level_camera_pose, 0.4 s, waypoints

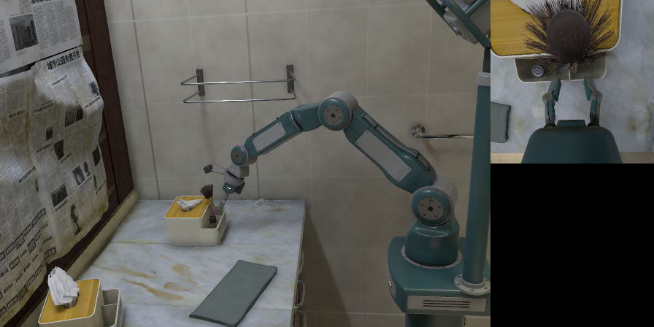R -136 770 1638, -45 89 7, 17 1 99, 35. Base. Camera 873, -3 36 93, 100 7 0
R466692660455589507517501599035 B500500500

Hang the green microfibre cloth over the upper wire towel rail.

R477691643465593506523502597038
